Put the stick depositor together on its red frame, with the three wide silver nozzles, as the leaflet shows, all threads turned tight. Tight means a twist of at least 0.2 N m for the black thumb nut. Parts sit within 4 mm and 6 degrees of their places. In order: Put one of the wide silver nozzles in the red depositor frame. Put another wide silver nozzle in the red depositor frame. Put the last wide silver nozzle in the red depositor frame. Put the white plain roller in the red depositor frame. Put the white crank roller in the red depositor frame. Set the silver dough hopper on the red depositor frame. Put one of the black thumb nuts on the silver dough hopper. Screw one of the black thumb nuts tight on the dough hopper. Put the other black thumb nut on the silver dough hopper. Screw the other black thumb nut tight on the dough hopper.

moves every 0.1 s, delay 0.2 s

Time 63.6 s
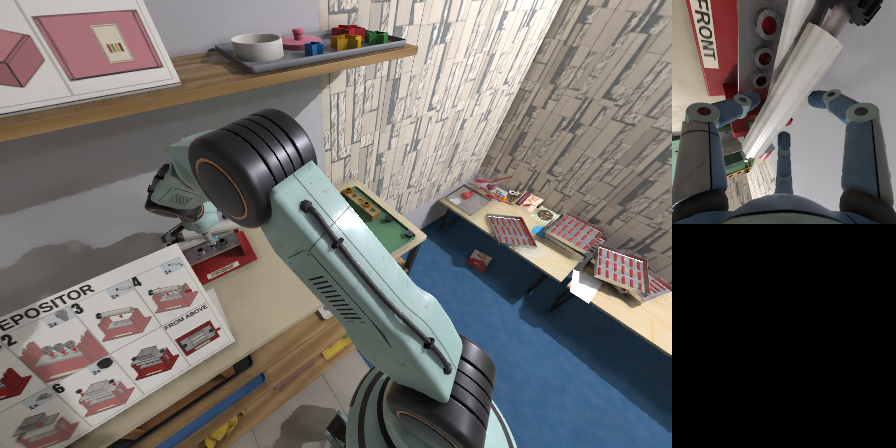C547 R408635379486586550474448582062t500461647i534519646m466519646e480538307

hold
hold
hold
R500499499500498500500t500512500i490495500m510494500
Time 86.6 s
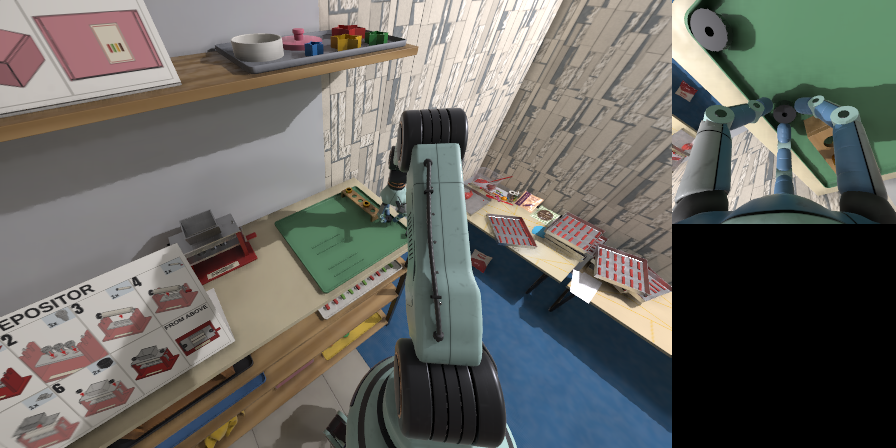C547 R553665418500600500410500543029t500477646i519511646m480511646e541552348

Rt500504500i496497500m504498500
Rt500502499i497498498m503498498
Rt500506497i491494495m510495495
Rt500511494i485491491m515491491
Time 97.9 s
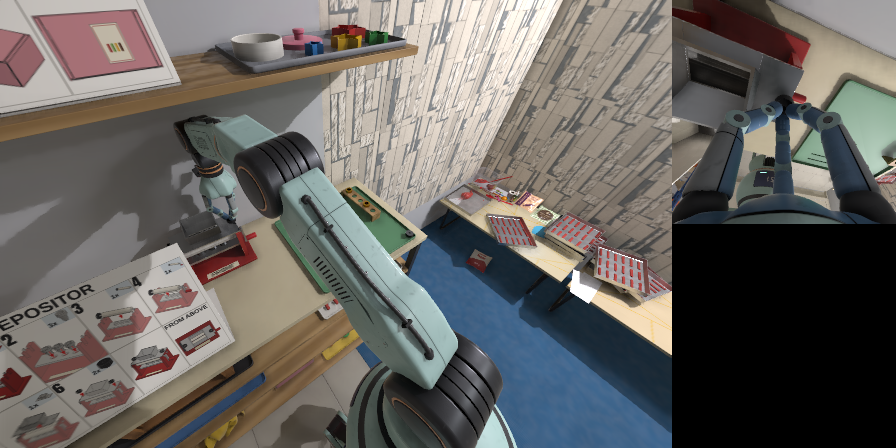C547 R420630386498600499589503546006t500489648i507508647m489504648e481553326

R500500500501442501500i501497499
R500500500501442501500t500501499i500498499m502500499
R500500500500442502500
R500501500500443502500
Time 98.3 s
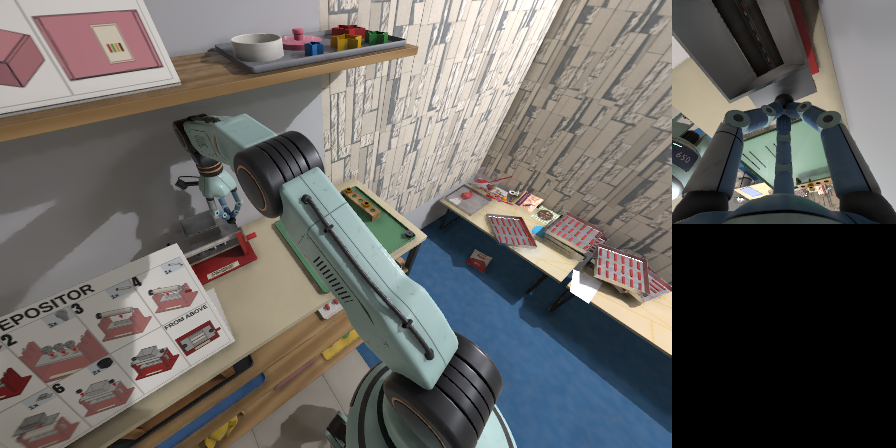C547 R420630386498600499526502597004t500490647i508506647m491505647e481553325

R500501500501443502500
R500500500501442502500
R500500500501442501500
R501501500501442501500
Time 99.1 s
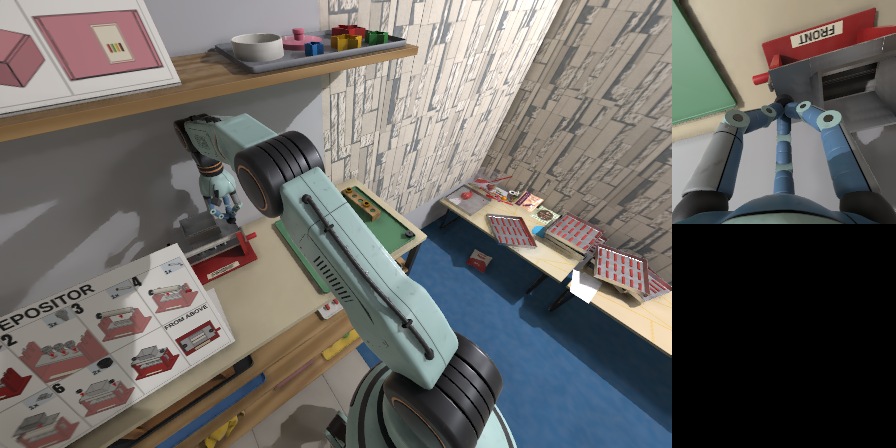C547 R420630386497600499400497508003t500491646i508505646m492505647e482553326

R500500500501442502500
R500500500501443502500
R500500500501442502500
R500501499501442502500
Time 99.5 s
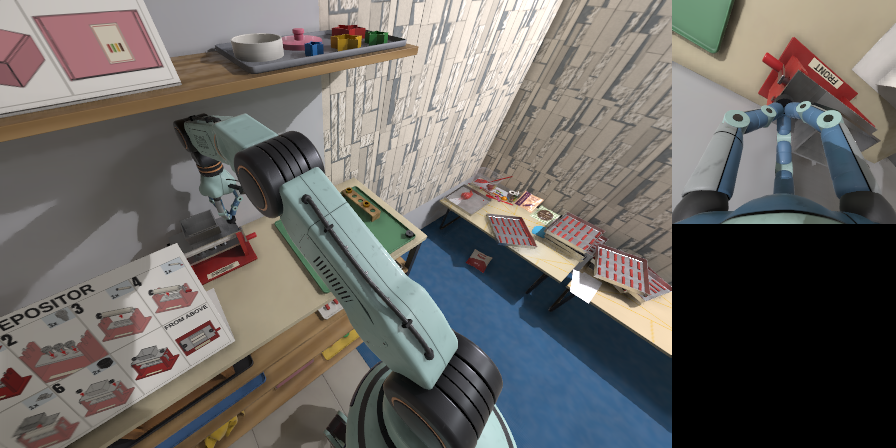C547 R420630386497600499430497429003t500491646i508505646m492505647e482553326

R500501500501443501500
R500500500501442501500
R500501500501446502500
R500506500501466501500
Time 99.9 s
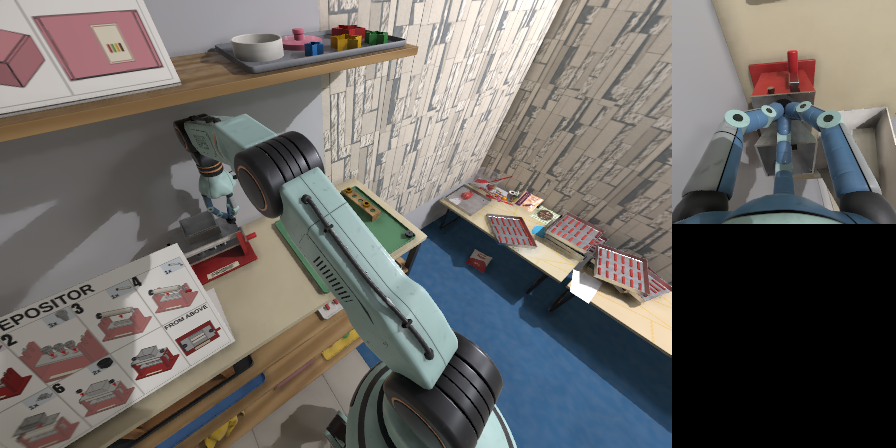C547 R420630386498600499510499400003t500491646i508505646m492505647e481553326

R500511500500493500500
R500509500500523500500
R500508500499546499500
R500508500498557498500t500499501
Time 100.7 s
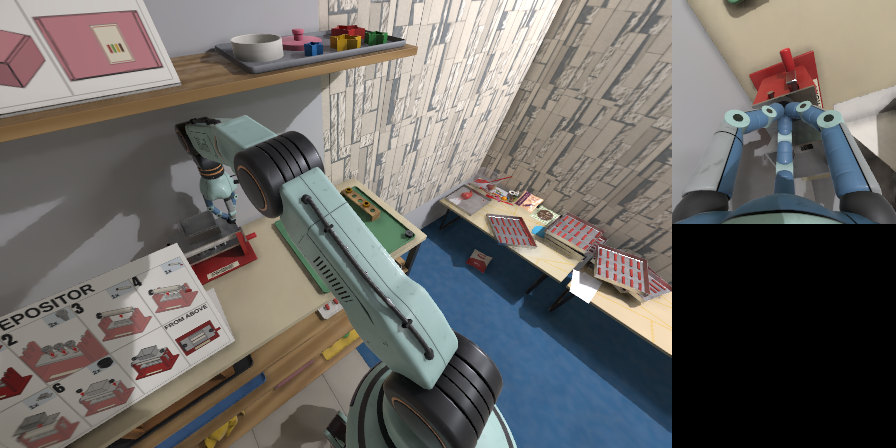C547 R419631386497600499462498407002t500491646i508505646m493506646e481553326

R500508500498559498500
R500508500498559498500t500498502m498499501
R500508500498559498500
R500508500498559498500t500497502m498498501
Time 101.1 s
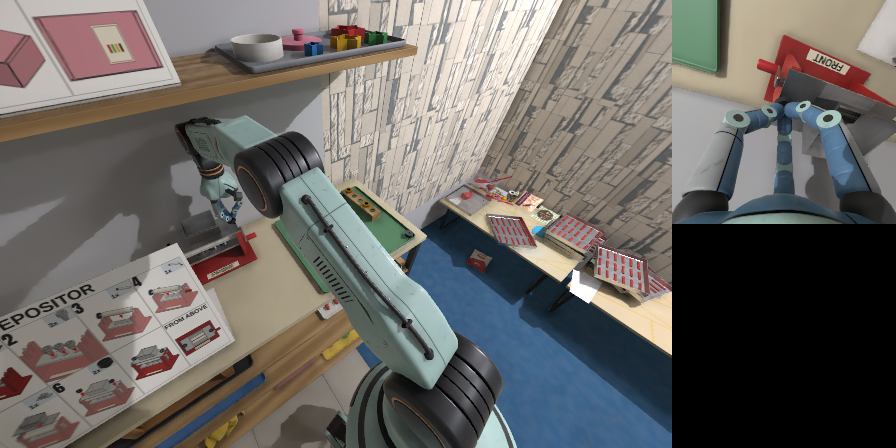C547 R419631386497600499405497469002t500492646i508505646m493505646e481553326

R500508500498559498500
R500508500498560498500
R500508500499560498500t500496502m497498501
R501508500499559498500i500501500
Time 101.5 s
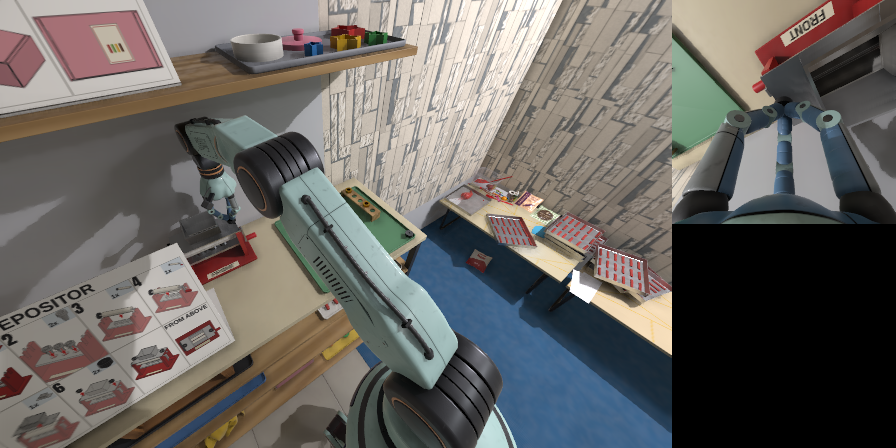C547 R419631386497600499415498553002t500492646i508504647m493505646e481553326

R501508500498559498500
R501508500498559498500t500496501
R501508500498559498500
R501508500498560498500t500496501i499502501m496498501
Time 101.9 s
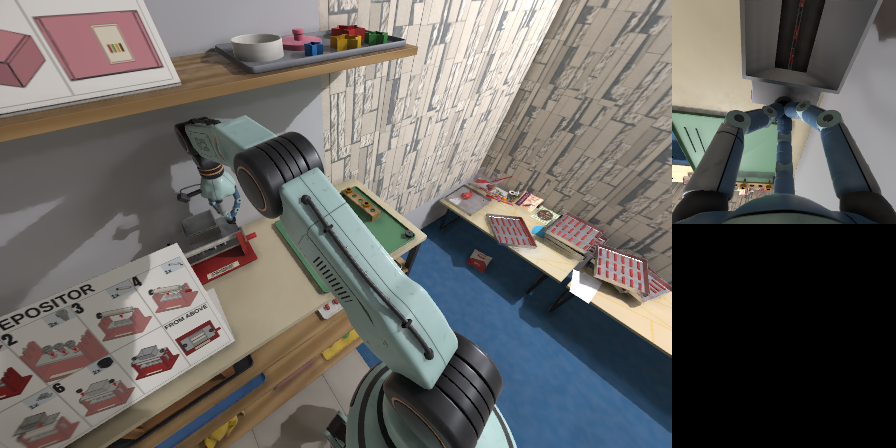C547 R419631386497600499487501599002t500491647i509504646m493505646e481553326

R501508499499559498500
R500508499499559498500m496499502
R500507499498556498500t500497502
R500501499498535499500i500504502m496500502
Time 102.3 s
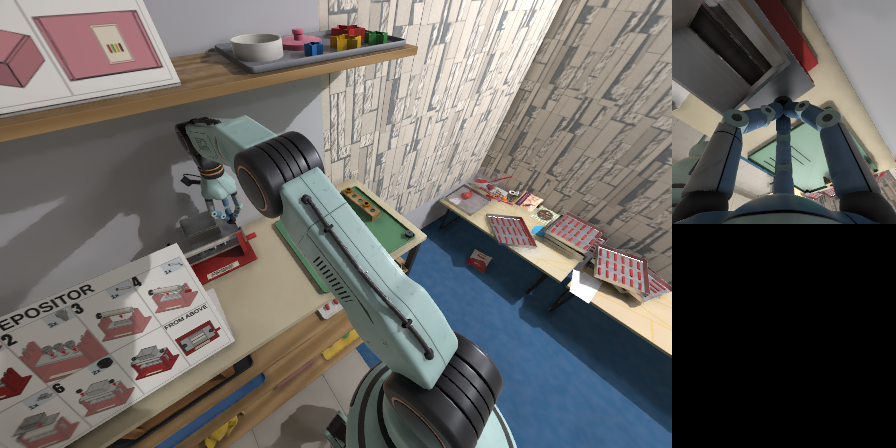C547 R419631386497600500568502573002t500490646i508503646m492504646e481553326

R500496499499509499500
R500496499500478500500i500504501
R500497500501455501500t500502500i500500499m501501500
R500499500501445502500t500503499i500498499m503501499
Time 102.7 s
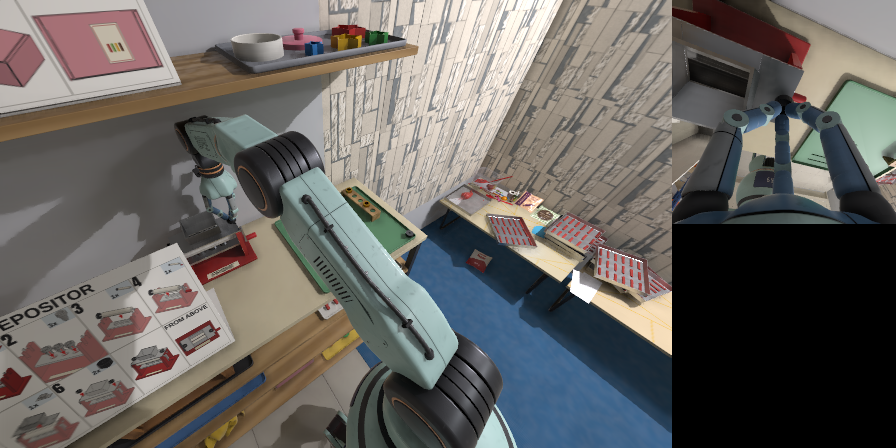C547 R420630386498600499589503546007t500487648i508506648m489503648e482553325

R500500500501442502500m503501499
R500501500501442501500
R500500500501442501500t500501499
R500500500500443502500
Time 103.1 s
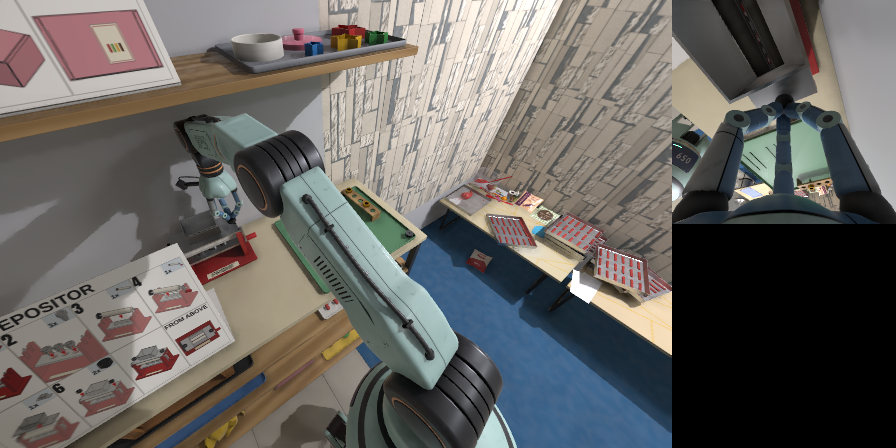C547 R420630386497600499526502597003t500490647i508505647m491505647e482553325

R500500500500442502500
R500501500501442502500
R500501500501443501500
R500500500501443501500
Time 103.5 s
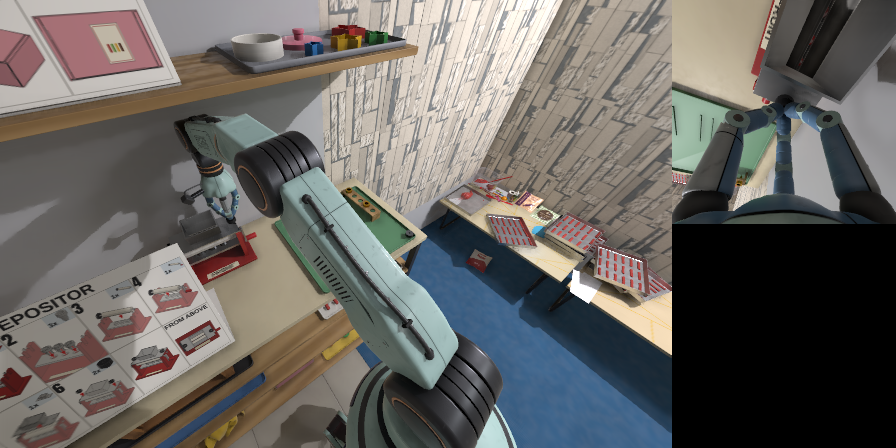C547 R420630386497600498442500582003t500491647i508505647m492505647e481553326

R500500500501442502500
R500500500501442502500
R500500500501442502500
R500500500501442501500
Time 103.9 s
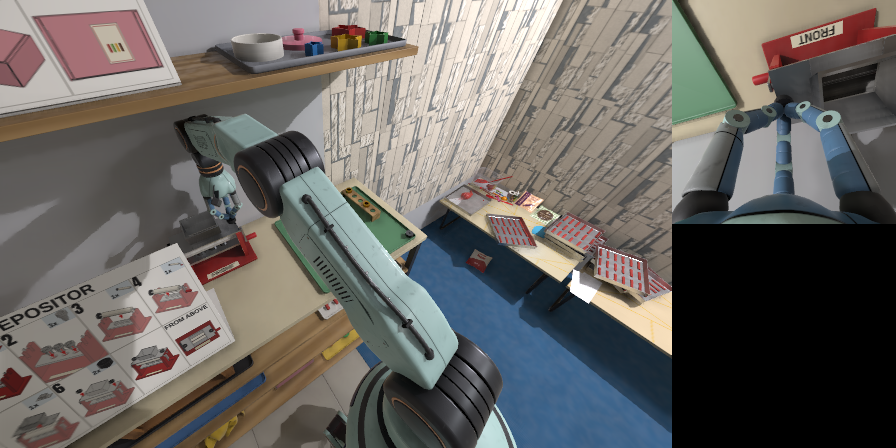C547 R420630386497600499402498519003t500491647i508505647m492505647e482553325

R500500500501442501500
R500501500501443502500
R500501500501443502500
R500500500501442502500
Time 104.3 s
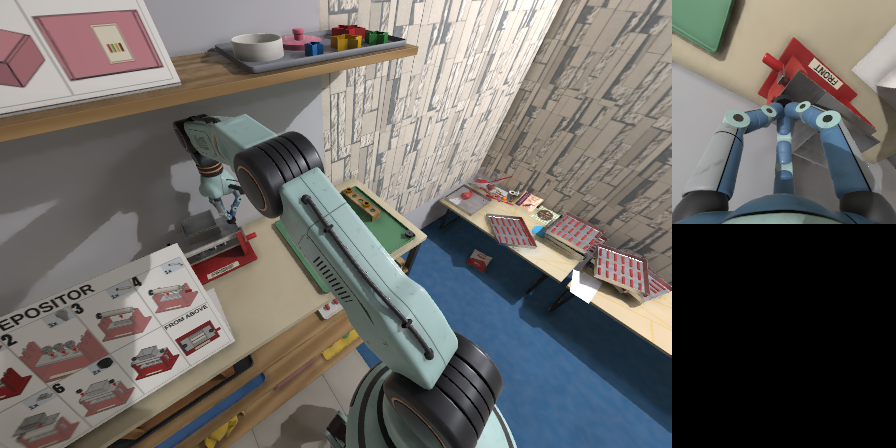C547 R420630386498600499430497429003t500491647i508505647m492505647e481553326

R500500500501442502500
R500500500501442501500
R500500500501446501500
R500500500501466501500
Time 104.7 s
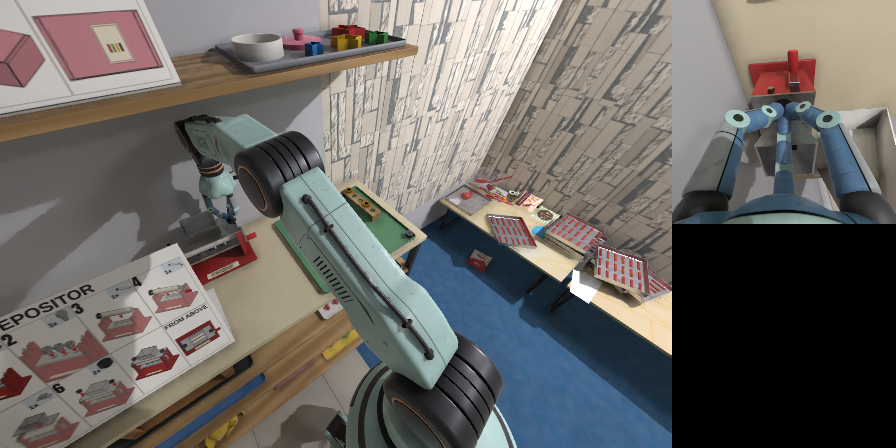C547 R420630386497600498510499400003t500491647i508505647m492505647e482553326

hold
hold
hold
R500507500
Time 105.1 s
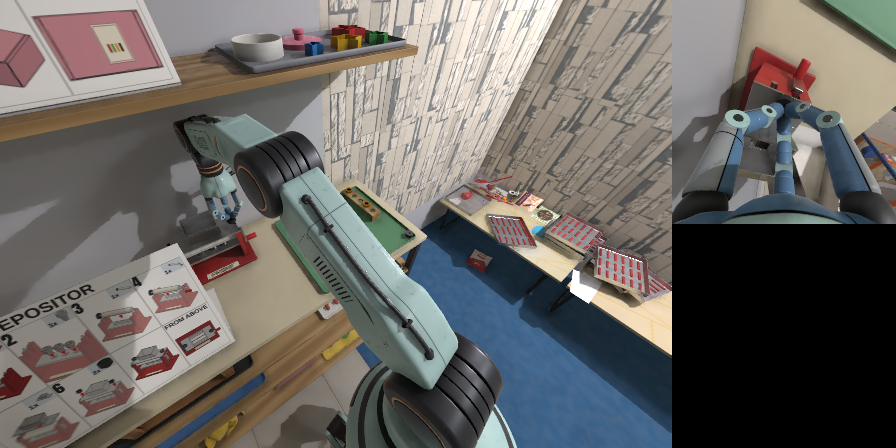C547 R420630386498600499549500413003t500491647i508505647m492505647e481553326

R500512500500504500500
R500509500499524499500
R500508500499546499500
R500508500498557498500i501501500
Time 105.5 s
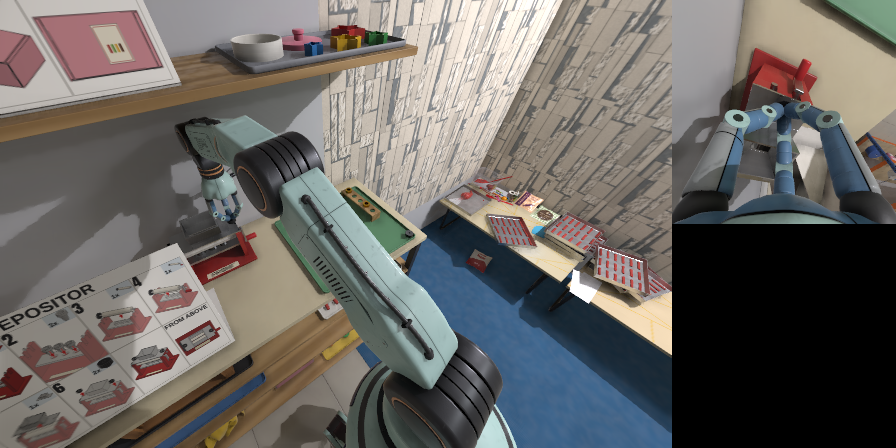C547 R419631386497600499543501410002t500491646i508504646m492505647e481553326

R500508500498558498500t500499501
R500508500498558498500i501501501
R500508500498559498500
R500508500498559498500t500498501m499499500
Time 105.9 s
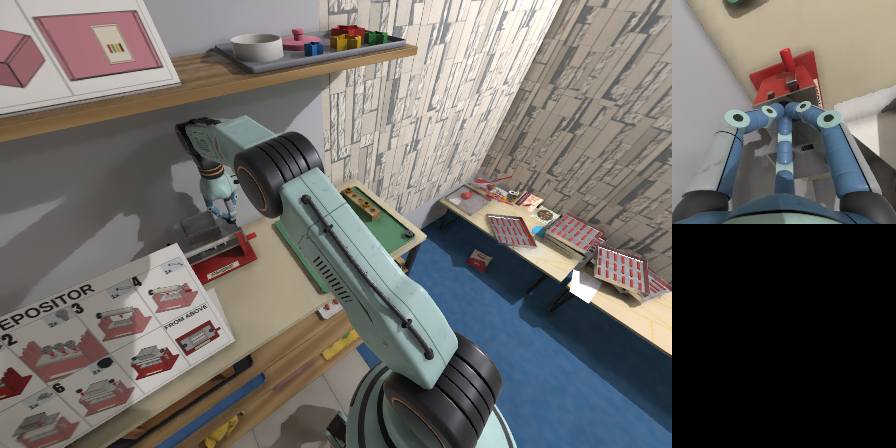C547 R419631386497600499473498404002t500492646i508505646m492506646e481553326

R500508500498558498500
R500508500498559498500
R500508500498559498500t500497502m498498501
R500508500498559498500
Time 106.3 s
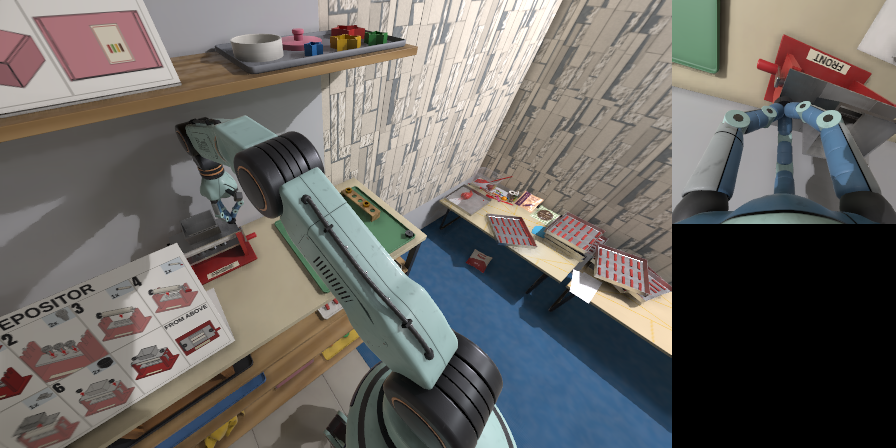C547 R419631386497600499405497469002t500492646i508504646m493506646e481553326

R500508500498558498500
R500508500498559498500m498497501
R500509500498558498500t500496502
R501509500498559498500m497497501
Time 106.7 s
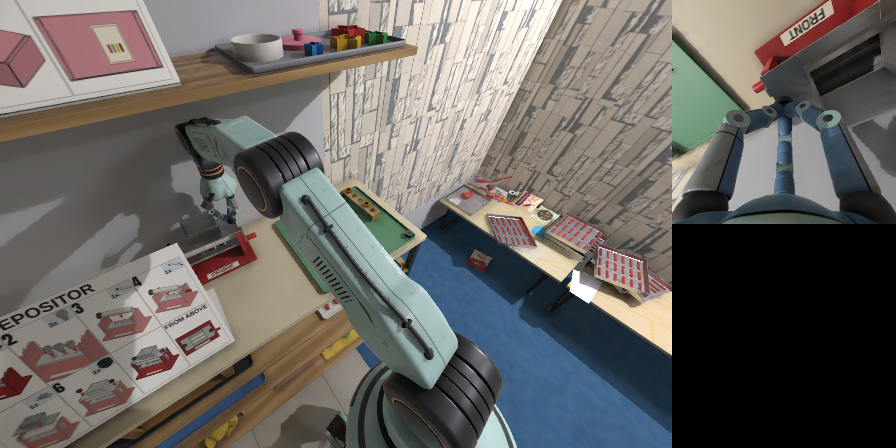C547 R419631386497600499416498554002t500492646i508504646m493506646e481553326

R501509500498558498500i500502501
R501509500499559498500
R501509500499558498500
R500509499498559498500i500503501m496498502
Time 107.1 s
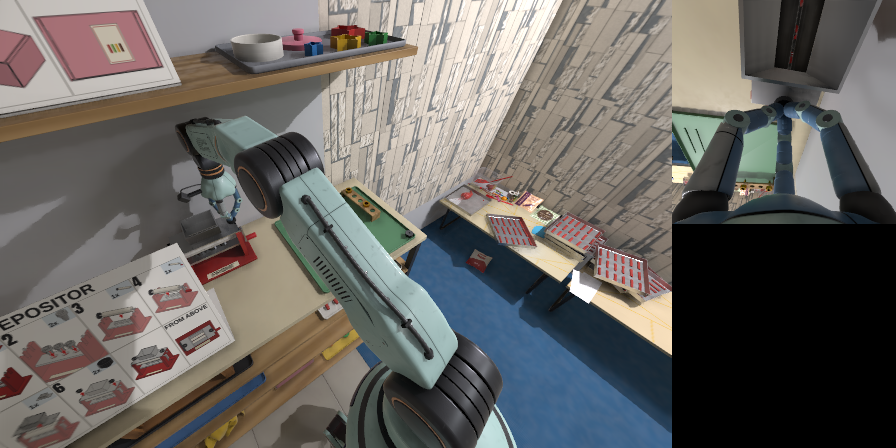C547 R419631386497600499487501599002t500491646i508503646m493505646e481553326

R500509500498559498500
R500509500498559498500
R500508499498554498500i500504502
R500502500499534498500m496499502
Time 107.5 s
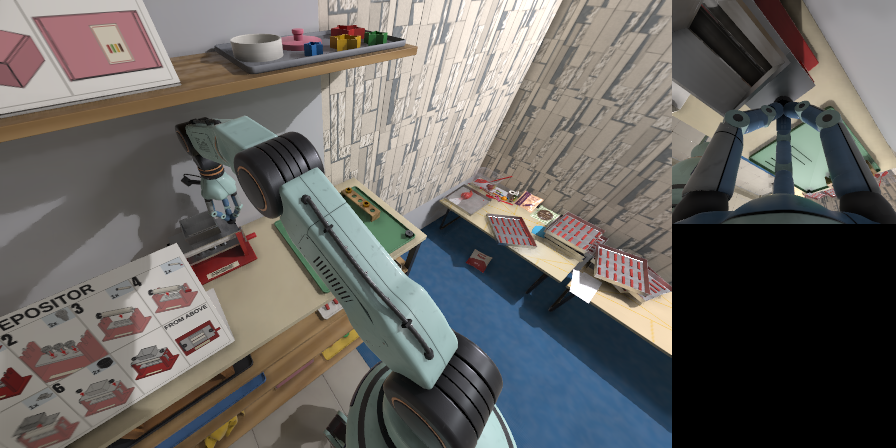C547 R419631386497600499568503573002t500490647i508503646m493504646e481553326

R500497500499509499500i501505502
R500496499500478500500m496501501
R500497500501455501500t500501500i501501500m500502500
R500499500501444502500t500502499i500498499m502502499
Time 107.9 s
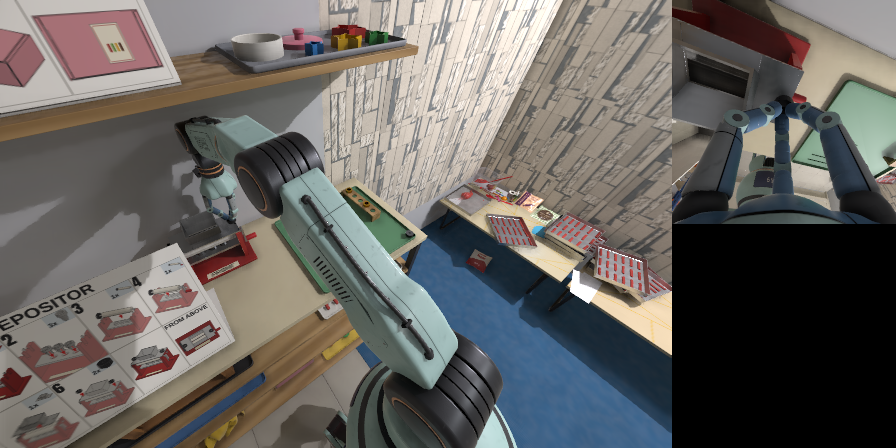C547 R420631386498600498589503546006t500488648i508507648m489503648e482553326

R500500500501442502500m503501499
R500500500501443502500t500502499i500498499
R500501500501443502500
R500501500501442501500
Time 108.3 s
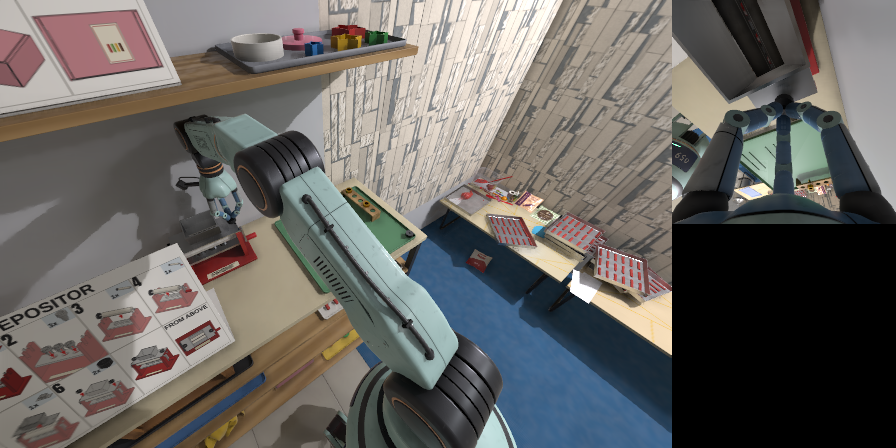C547 R420630386497600499526502597004t500490647i508506647m491505647e482553325

R500500500501442501500
R500500500500443501500
R500500500500443501500
R500501500501442502500
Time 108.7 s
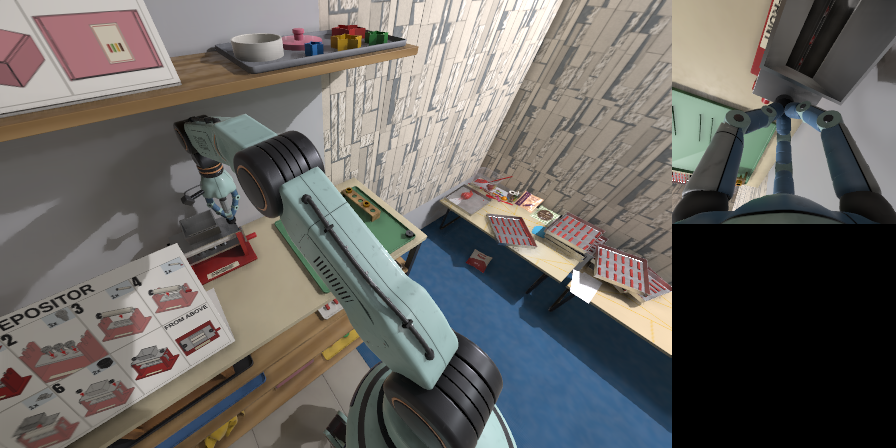C547 R420630386497600499443499582003t500491647i508505647m491505647e481553325

R500500500501442502500
R500500500501442502500
R500501500501442502500
R500500500501442501500
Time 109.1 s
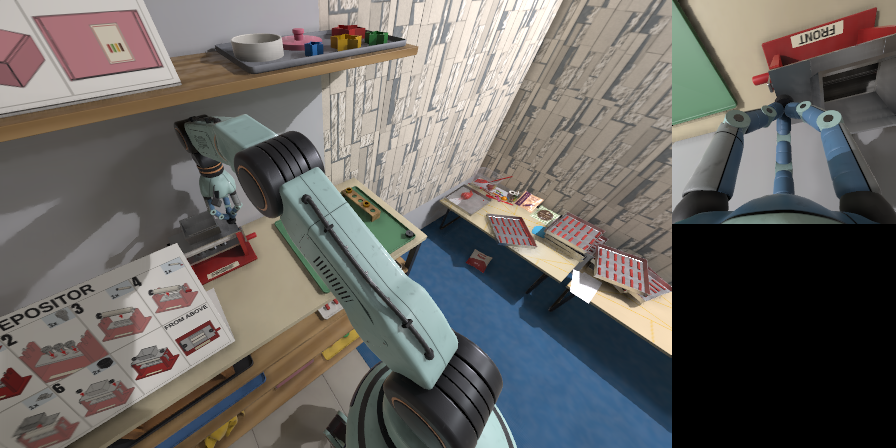C547 R420630386497600499400497508003t500491647i508505647m491505647e481553326

R500500500501442501500
R500500500501443502500
R500500500501442502500
R500500500501442502500
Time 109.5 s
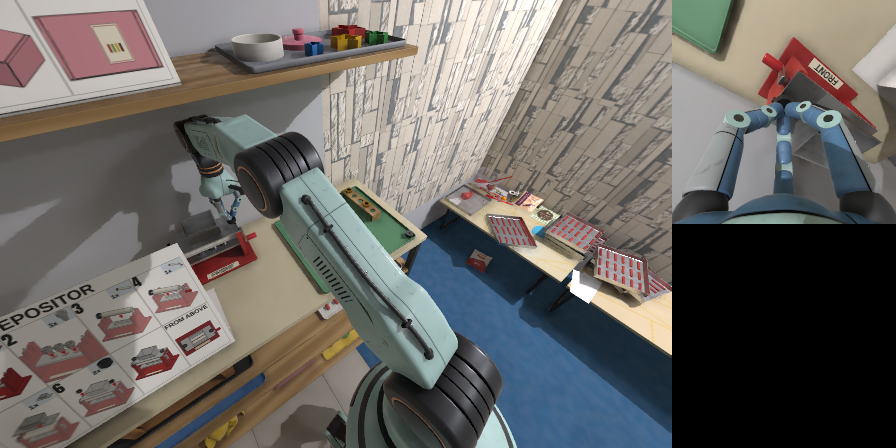C547 R420630386498600498430497429003t500491647i508505647m491505647e481553326

R500501500501442502500
R500500500501442502500
R500501500501446501500
R500507500501466501500
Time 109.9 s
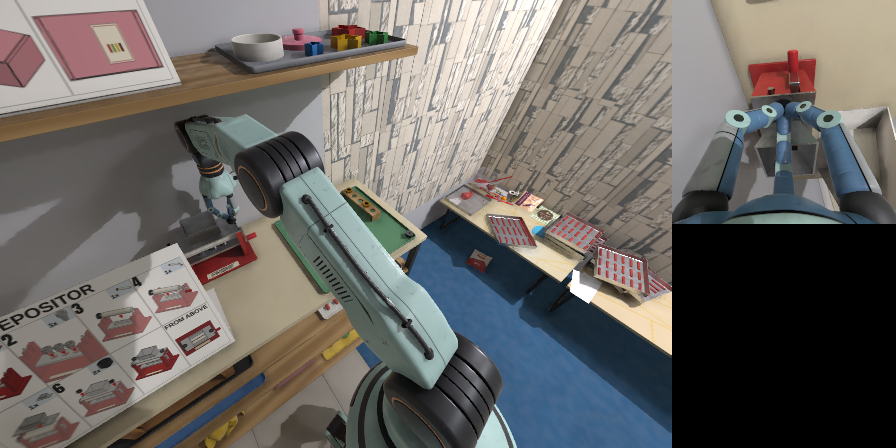C547 R420630386497600498498498400003t500491647i508505647m491505647e481553326

R500512500500492500500
R501509499500522499500
R501509499499546498500t500499500
R501509499498557498500
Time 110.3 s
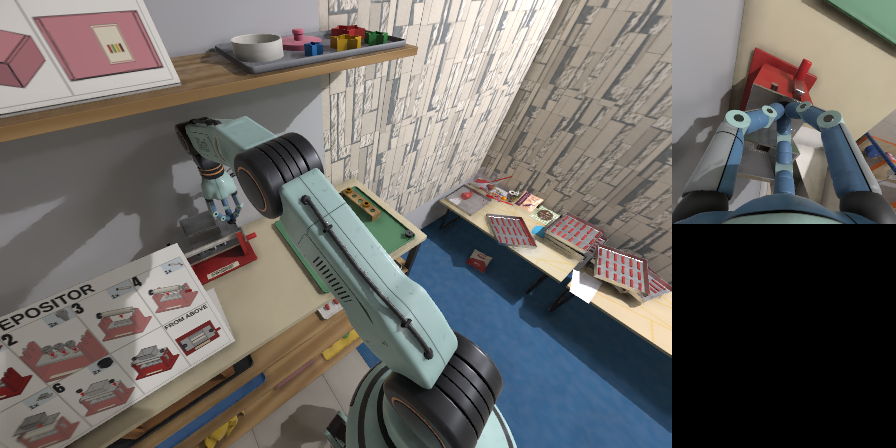C547 R419632386497600499543500410002t500491646i508505646m492505647e481554326

R500509500498559498500
R500509500498559498500t500499501
R501509500498560498500
R501509500498560498500
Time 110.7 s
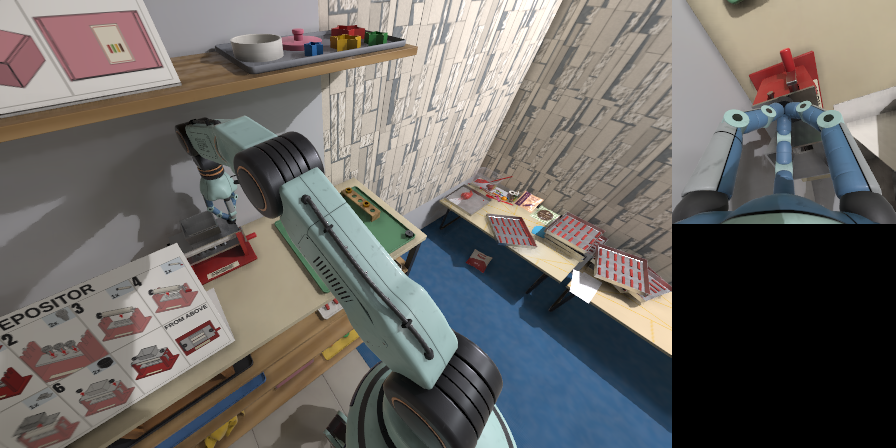C547 R419632386497600499463498407002t500491646i509505646m492505646e481553326

R500509500498559498500
R500509500498559498500
R500509500498559498500i499500501
R500509500498560498500t500498502
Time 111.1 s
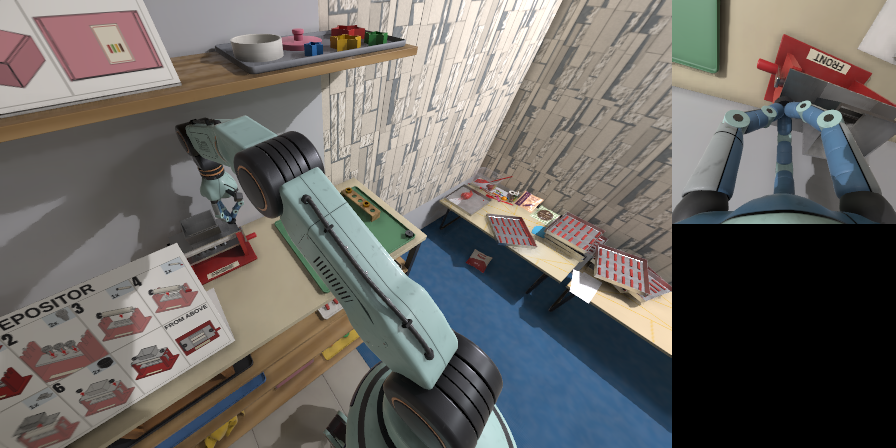C547 R419632386497600500405497469002t500492646i509505646m492505646e481553326

R500509500498559498500t500497502
R500509500498559498500m499499501
R500509500498558498500
R500509500498560498500
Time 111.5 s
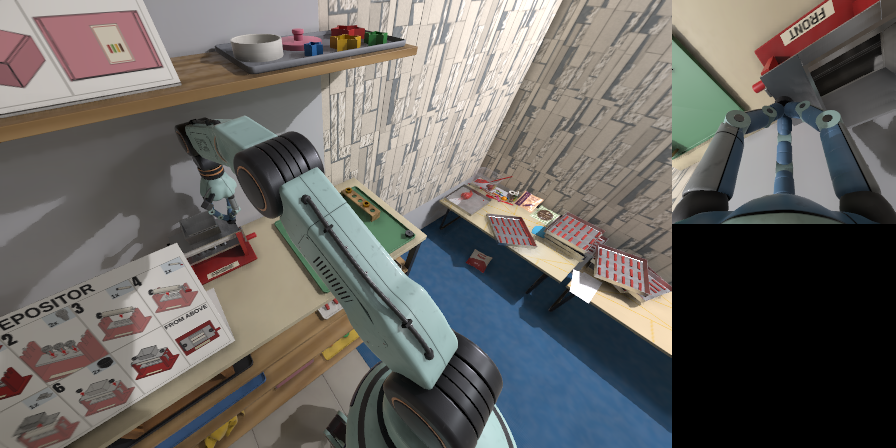C547 R419632386497600500416498553002t500492646i508504647m492505646e481553326

R501509500498560498500i499502500
R501509500498559498500t500497501m498500500
R501509500498559498500
R500509500498559498500m498500501
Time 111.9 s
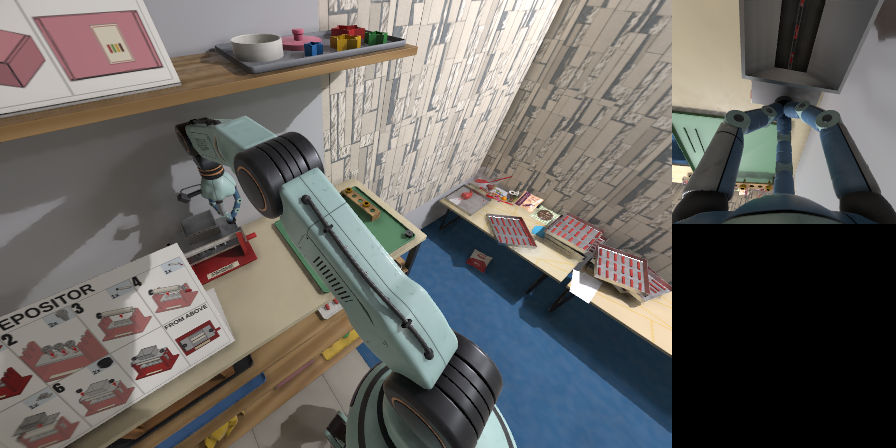C547 R419632386497600499477500597002t500491647i508504647m493505646e481553326

R500509500498559498500i499503501
R501509500499559498500
R500509499499555497500
R500509500499536498500m498501502
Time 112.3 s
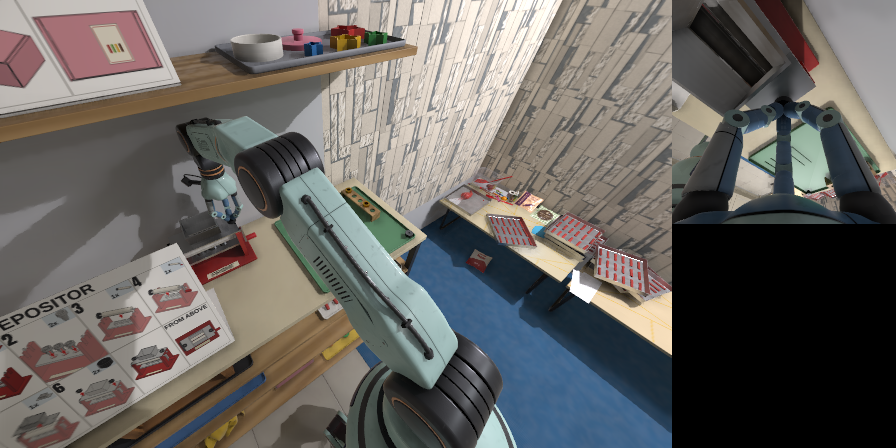C547 R419632386497600499567503574002t500490646i508503646m492504646e481553326

R500509500499513499500i499504502
hold
Ri500505502
R500508500
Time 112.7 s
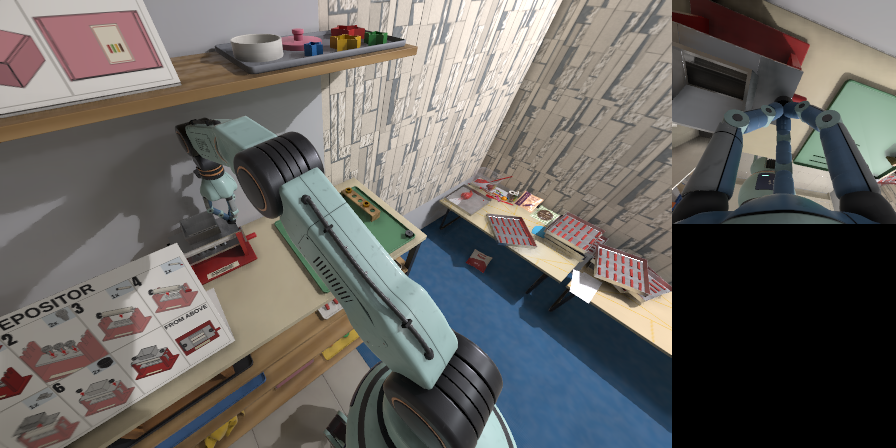C547 R419632386497600499592503540002t500490647i508503646m492504646e481553326

R500503499i500506501
R500497499499497500500m498502501
R500496500500476501500t500499501i501506501m497502501
R501497500501454501500t500501500i501500500m499501500
R501500500501445501500t500502499i501497499m501500499
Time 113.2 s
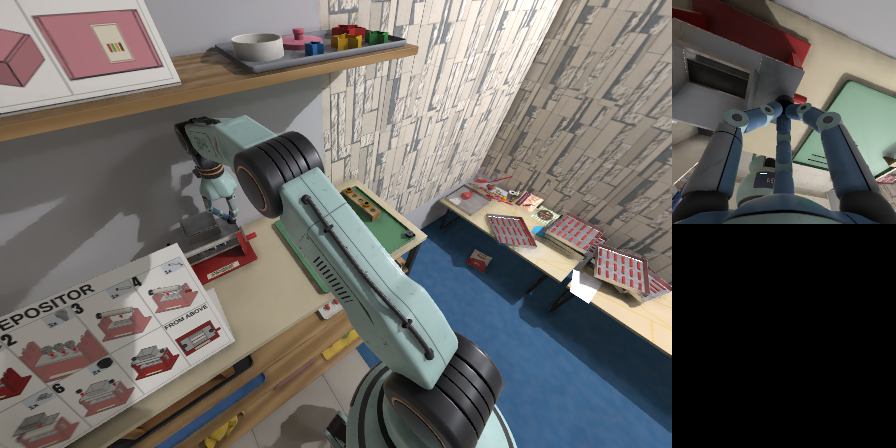C547 R420631386497600499589503546006t500488647i507508647m491505647e481553325

R500500500500443502500
R500500500500443502500
R500500500501442502500i500499500
R500501500501442501500
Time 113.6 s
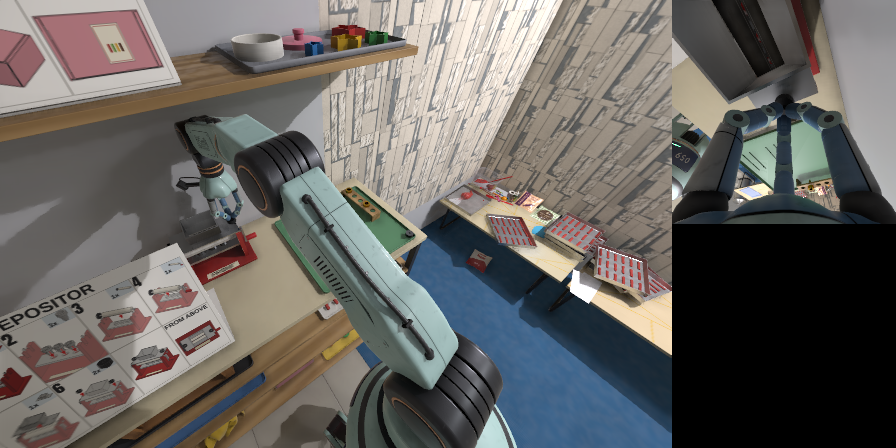C547 R420630386497600498526502596004t500490647i508506646m491505647e482553326

R500501500501442501500
R500501500501442502500
R500500500501442502500
R500500500501443502500
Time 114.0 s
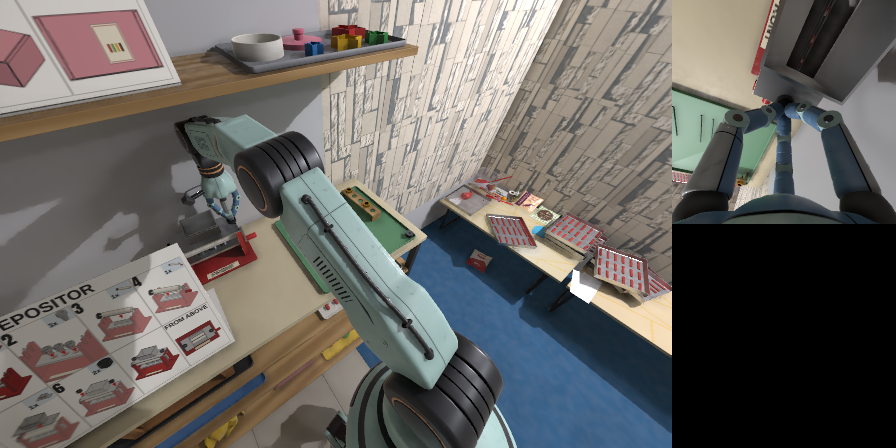C547 R420631386498600499452500588004t500490647i508505646m491505647e481553326

R500500500501442501500
R500500500501442501500
R500500500501442502500
R500501500501442502500
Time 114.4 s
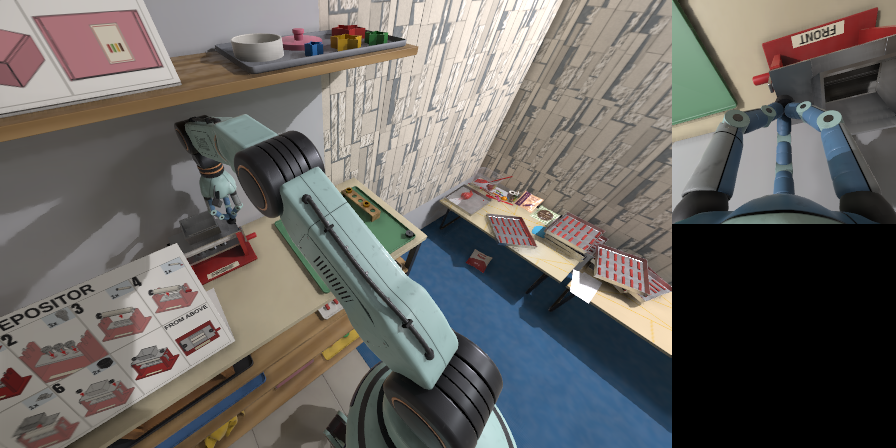C547 R420630386498600499400498508004t500490647i508505646m491505647e482553326

R500500500501443501500
R500500500501443501500
R500500500501442502500
R500501500501442502500
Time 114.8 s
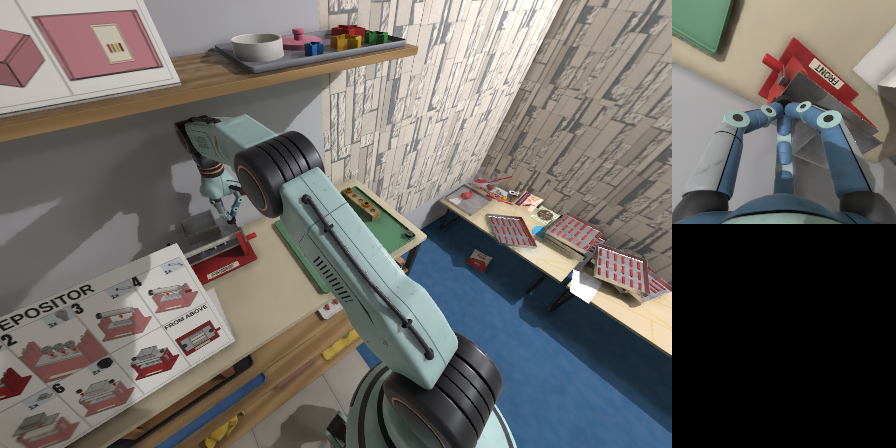C547 R420630386498600499430497429004t500490647i508505646m491505647e481553326

R500500500501442502500
R500500500501442501500
R500501500501447501500
R500507499501467501500
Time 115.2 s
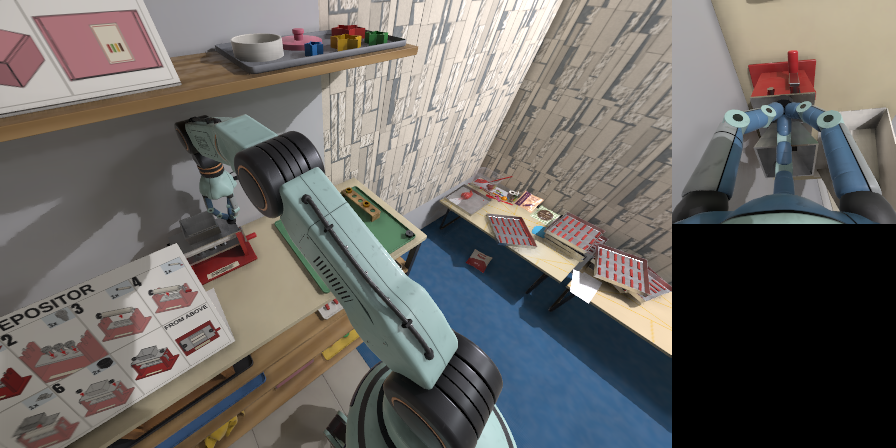C547 R420630386497600498510499401004t500490647i508505646m491505647e481553326

R500512500500492501500
R500509500499522500500
R500509500499546498500
R500509500498557498500m501499500
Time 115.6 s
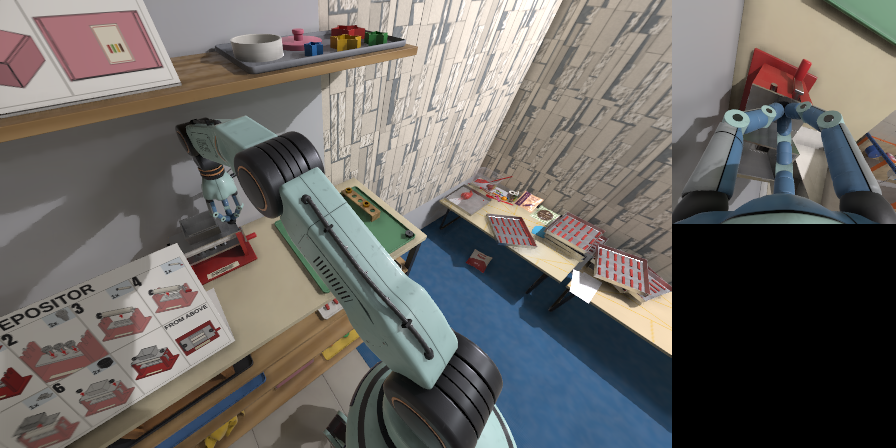C547 R419632386497600499543501410003t500491646i508505646m491505646e481553326

R500509500498559498500i501499501
R500509500498560498500t500501500i498498499m503498499
R500509500498559498500t500504498i494496496m506496496
R500509500498560498500
